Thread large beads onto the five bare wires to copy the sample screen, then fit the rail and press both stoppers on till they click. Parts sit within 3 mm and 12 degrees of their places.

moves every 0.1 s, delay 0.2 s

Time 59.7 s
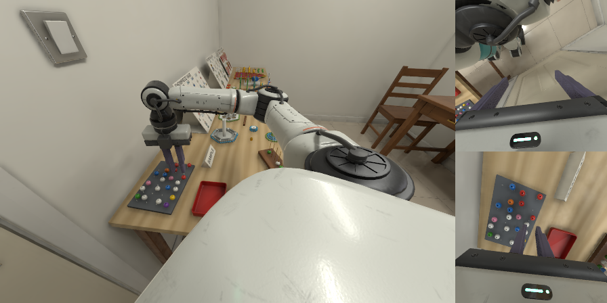C540 R448603344500600500600500502024e525545353 L432552180500600500450500414128e442503108 E440539

R468517486500503501500
R482519492
R493514497
R498507500
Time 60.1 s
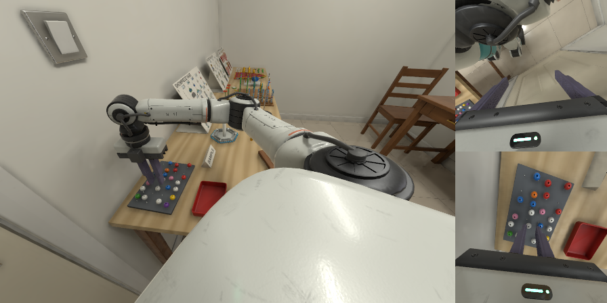C540 R432610337501600500600499496024e506549349 L432552180500600500450500414128e442503108 E440539

hold
R500501500
hold
hold
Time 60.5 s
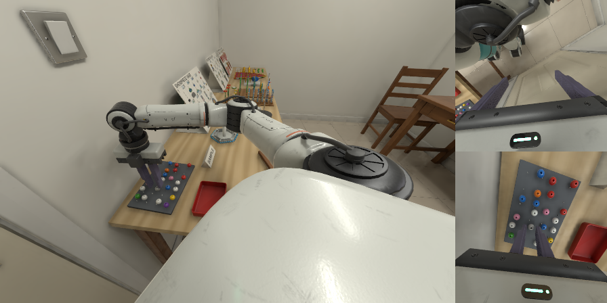C540 R431613336500600500600500496024e504550348 L432552180500600500450500414128e442503108 E440539

hold
R500500500500502500500
R500501500500505500500
R500501500500509500500
R500502499500512500500
R500502498500515500500
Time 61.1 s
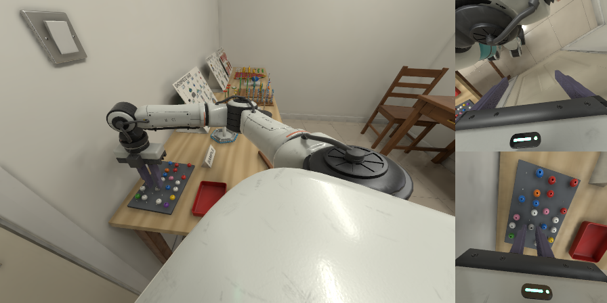C540 R431613336500600500600500493024e505551348 L432552180500600500450500414128e442503108 E440539

R499502498500515500500
R499502499500513500500
R500503500500511500500
R500505500500507500500
